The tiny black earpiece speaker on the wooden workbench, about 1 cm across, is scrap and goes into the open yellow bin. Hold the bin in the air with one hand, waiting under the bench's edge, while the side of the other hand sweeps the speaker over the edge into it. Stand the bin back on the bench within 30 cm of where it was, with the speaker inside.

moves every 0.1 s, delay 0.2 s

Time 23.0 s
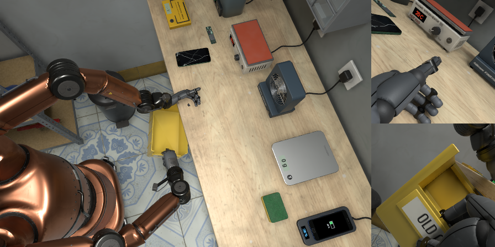C573 R477780303466588533497463593000t513531603i517541605m503539603r489538602e441723221 L515746348587522456462474411000t557426572i519450598m504449603r492455598e413676341

hold
hold
hold
hold
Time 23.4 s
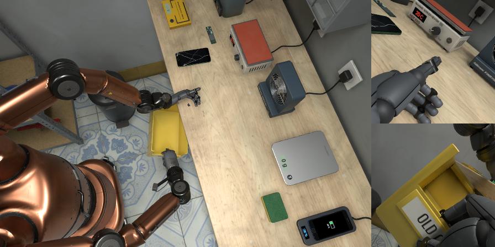C573 R477780303466588533497463593000t513531603i517541605m503539603r489538602e441723221 L515746348587522456462474411000t557426572i519450598m504449603r492455598e413676341

hold
hold
hold
hold
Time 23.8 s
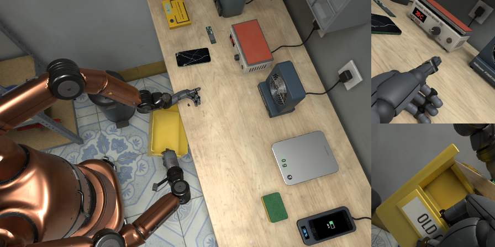C573 R477780303466588533497463593000t513531603i517541605m503539603r489538602e441723221 L515746348587522456462474411000t557426572i519450598m504449603r492455598e413676341

hold
hold
hold
hold
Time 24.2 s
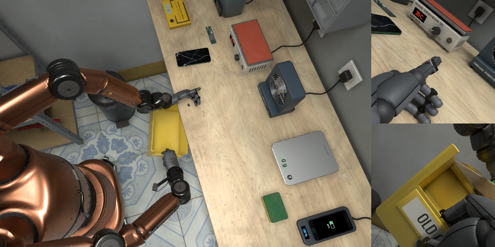C573 R477780303466588533497463593000t513531603i517541605m503539603r489538602e441723221 L515746348587522456462474411000t557426572i519450598m504449603r492455598e413676341

hold
hold
hold
hold
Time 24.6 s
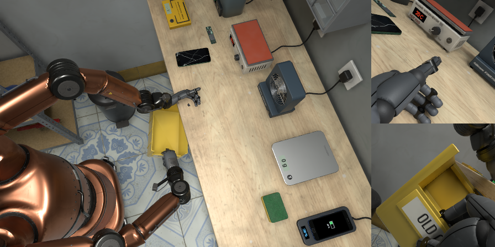C573 R477780303466588533497463593000t513531603i517541605m503539603r489538602e441723221 L515746348587522456462474411000t557426572i519450598m504449603r492455598e413676341

L495511491496504501500
L488508486496507501500
L478507482496506501500r498499500e490493513
L469507479497504501500
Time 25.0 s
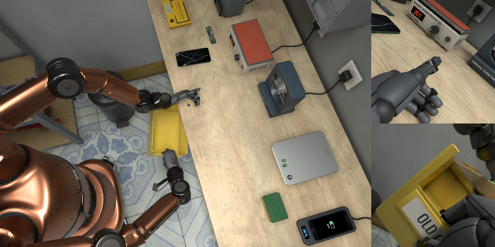C573 R477780304466588533497463593000t512531603i517541605m503539604r489538602e441723221 L514746347585522453459473413000t557426572i519450598m504449603r492452599e413675342

L465506478497504501500
L465503478497504501500
L471492482498503501500
L479480487498503501500
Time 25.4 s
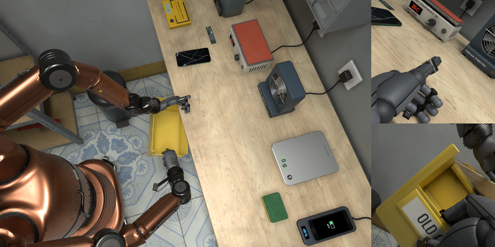C573 R477780304466588533497463593000t512531603i517541605m503539603r489538602e441723221 L502745339582522447453472416000t557426572i519450598m504449603r491452599e409669345

L488473492498503500500
L493477496499503500500
L497487498
hold
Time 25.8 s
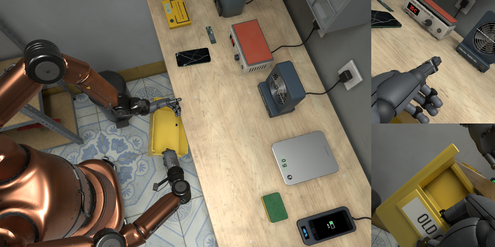C573 R477780304466588533497463593000t512531603i517541605m503539604r489538602e441723221 L494737334580522444450470418000t557426572i519450598m504449603r490452599e405659346

hold
hold
hold
Ri497473481m501494496r501497498
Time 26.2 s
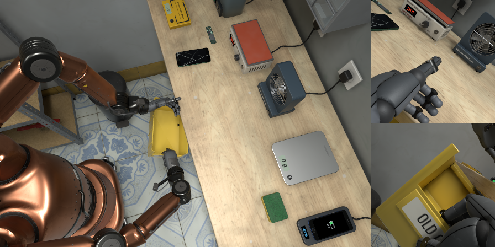C573 R477780304466588533497463593000t512531603i517541605m503539604r489538602e441723221 L494735334579522443449470419000t557426572i519450598m504449603r490452599e404656346

hold
L499499500
Rm502493496r501498499
hold
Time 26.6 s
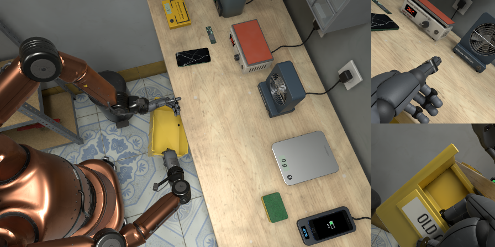C573 R477780304466588533497463593000t512530603i517541604m502539603r489538602e441723221 L494735334579522443449470419000t557426572i519450598m504449603r490452599e404656346

hold
Rm500495497
hold
hold
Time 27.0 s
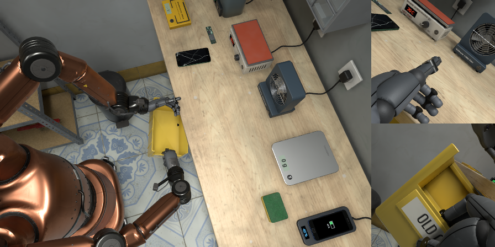C573 R477780304466588534497463593000t512530603i517540604m504539604r490538602e441723221 L494735334579522443449470419000t557426572i519450598m504449603r490452599e403656346

Rm502493496
hold
hold
hold
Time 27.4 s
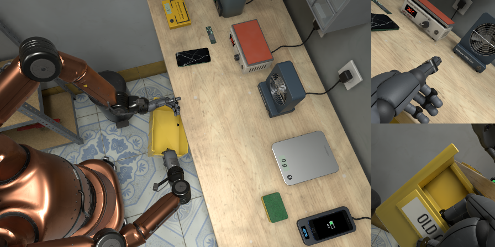C573 R477780304466588534497463593000t512531603i517540604m502539604r490538602e441723221 L494735334579522443449470419000t557426572i519450598m504449603r490452599e403656346

hold
hold
hold
hold
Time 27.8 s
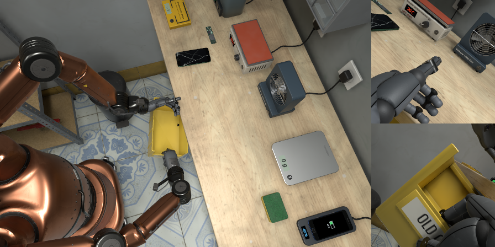C573 R477780304466588534497463593000t512530603i517540604m502539604r490538602e441723221 L494735334579522443449470419000t557426572i519450598m504449603r490452599e403656346

hold
Rm502492495
hold
hold
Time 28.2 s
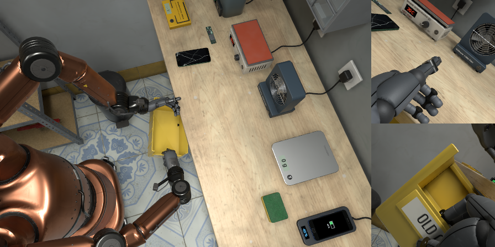C573 R477780304466588534497463593000t512530603i517540604m502539604r490538602e441723221 L494735334579522443449470419000t557426572i519450598m504449603r490452599e403656346

Rm500495497r500498499
Rm500496498
hold
Rm501494496
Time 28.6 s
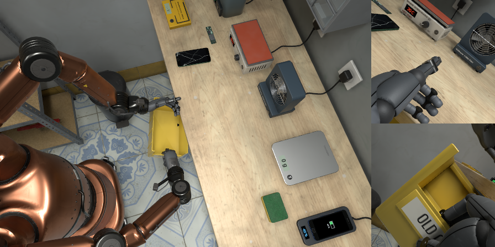C573 R477780304466588534497463593000t512531603i517540604m503539604r490538602e441723221 L494735334579522443449470419000t557426572i519450598m504449603r490452599e403656346

hold
hold
hold
hold
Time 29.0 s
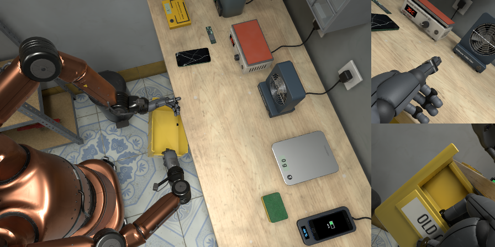C573 R477780304466588534497463593000t512531603i517540604m503540604r489538602e441723221 L494735334579522443449470419000t557426572i519450598m504449603r490452599e403656346

hold
hold
hold
hold
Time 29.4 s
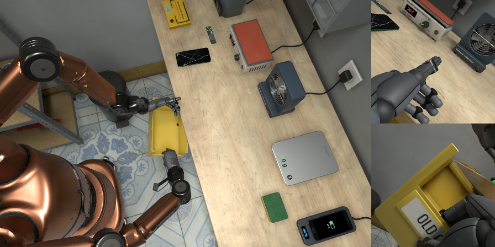C573 R477780304466588534497463593000t512531603i517540604m503540604r489538602e441723221 L494735334579522443449470419000t557426572i519450598m504449603r490452599e403656346

hold
hold
hold
hold
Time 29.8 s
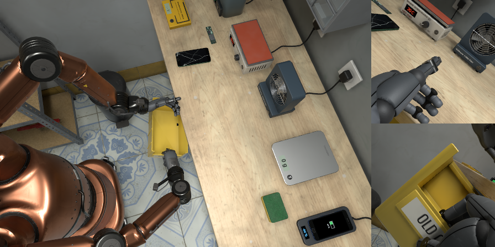C573 R477780304466588534497463593000t512531603i517540604m503540604r489538602e441723221 L494735334579522443449470419000t557426572i519450598m504449603r490452599e403656346

hold
hold
R491499498501498500500 L498496506m500499501e494499506
R482499495501497500500 L495491514i502487504m500486505r499487504
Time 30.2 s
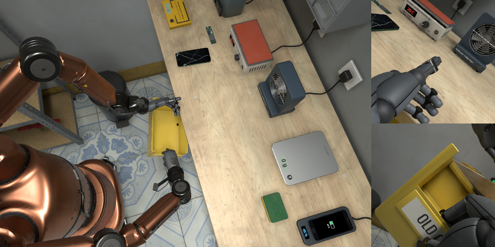C573 R477780304466588534497463593000t512531603i517540604m503540604r489538602e441723221 L494735334579522443449470419000t557426572i519450598m504449603r490452599e403656346

R473496492502495501500 L491485523t501500500i506454501m500449502r495453502
R468490491502494501500 L488480530t501501500i509436487m501429486r492433487
R477473494502495501500 L486477537i508443477m501436474r493440476
R489456497 L485476540i505468478
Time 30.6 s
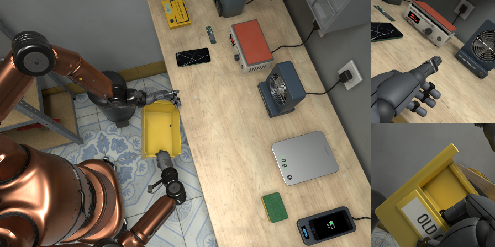C573 R469779301463587532492463593000t512531603i517540604m503539604r489538602e440725214 L491731341579522443449470419000t558426573i522423603m504419610r487424605e399654349

R497447500 L486475540i502487487m500487486r498487486
R499445500t501533481m501493496r502496498 L486475540
R499444500 L486476538e473492513
R500444499502501500500 L487479535
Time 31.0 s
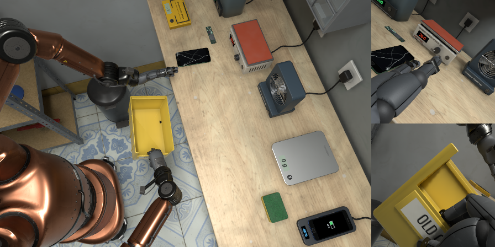C573 R464761300462587531489463592000t512530603i517540604m503540604r489539602e443717204 L485721358579522443449470419040t558426572i529378579m505370584r481377580e389648355

R505447497501504499500m502491495r500497498 L490484526500500499500m500499498
R510453494501508499500 L494489517
R516469490501512498500 L497494508
R521486487500516496500m500495497 L499497502
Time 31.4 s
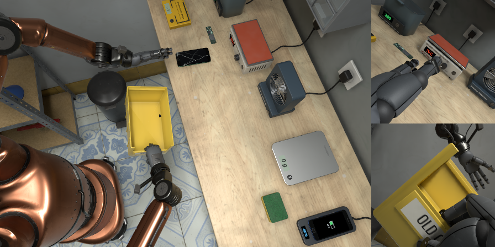C573 R466738299464588532493464593000t512530603i517540604m503540604r489539602e446702198 L481713371579522443449471419040t558427572i529377578m505370584r481376578e379645359

R523497486499518496500m499496498
R523499487499518496500
R523499487499518495500m500494496
R523499487500518495500m501493495
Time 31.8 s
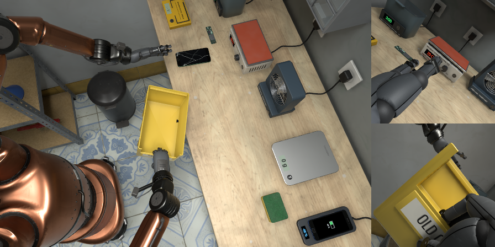C573 R475733294477590537513466593000t512530603i517540604m503540604r489539602e445693190 L480712373579521443449471419040t558427572i529377578m505371585r481376578e378645360

R522499487500517495500m502492494r502496498
R522499487499517495500m502491494e497471497
R522498488499518495500e497464503
R522498488499518495500m502492495e496456511
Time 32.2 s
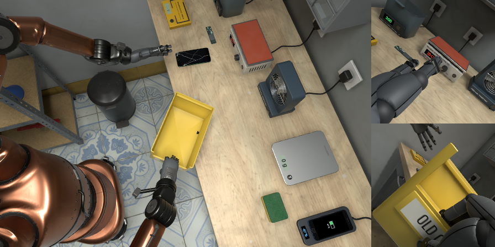C573 R486734289493592538535467588000t512530603i517540604m502540604r489539602e443683185 L480712373579521443449471419040t558427572i529377578m505371585r481376578e378645360

R522499488499517495500m500495497e495450523
R522499488500517495500e493446536
R524498487499518495500t502533481m501492495e491451544
R524496487500519495500m500493496e490455551
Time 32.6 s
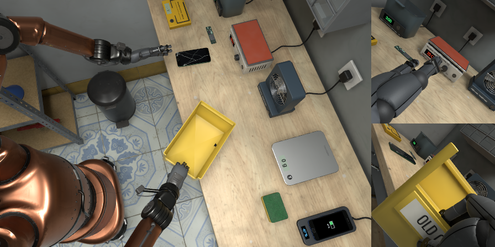C573 R496734284507594534555468577000t512530603i517540604m503540604r490540603e442664191 L480712373579521443449471419040t558427572i529377578m505371585r481376578e378645360

R525492488500519494500i498474482m499495497e490468546
R524498487499518494500i498475483m499496498r501493496e493482540
R522502488499517494500m501491495e495491536
R518506491499514495500e498499531
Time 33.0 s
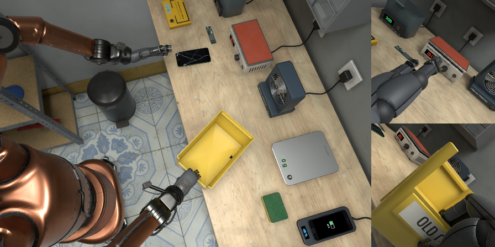C573 R506734278521594528571465561000t511530603i517539604m503541604r490542603e438648209 L480712373579521443449471419040t558427572i529377578m505371585r481376578e378645360

R511515495499509497500t504533481m500494496e503508522
R505521498500504498500m497498499e508515513
R501523499e509516507
R500519500m498495497e507514504
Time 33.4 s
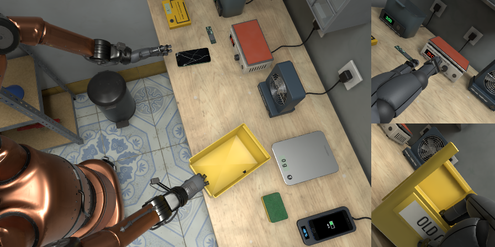C573 R513739274530593522579463548000t511530603i517539604m506541604r489541603e438647222 L480712373579521443449471419040t558427572i529377578m505371585r481376578e378645360

R499511500500500498500m500492495e504509501
Rm501491494r502492496e502504500
hold
Rt505533481m502490493
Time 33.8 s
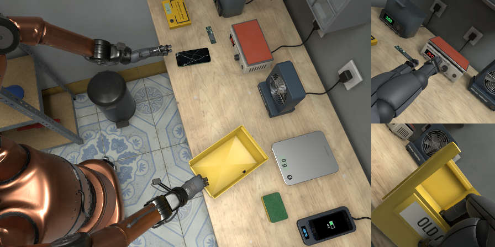C573 R514745274532592522579462548000t511531603i517539604m502541604r489542603e441652224 L480712373579521443449471419040t558427572i529377578m505371585r481376578e378645360

Ri498475483m501492495
hold
R499502500499500500500t502518493i499487493m500496498r501496498
Rt499500500i499500500m500499500r500499500
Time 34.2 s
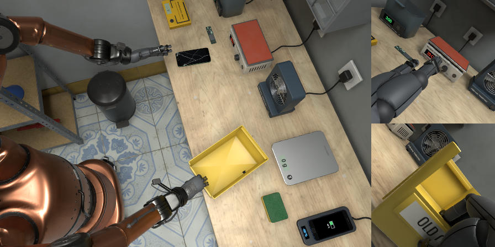C573 R514745274532592522579462548000t511531603i517539604m504541604r489542603e441652223 L480712373579521443449471419040t558427572i529377578m505371585r481376578e378645360

Rt500498500i500502500m500502500r500502500
Rt500496500i500504500m500504500r500505500
Rt500490500i500514500m500513500r500514499
Rt501488501i500518500m500516500r500516499
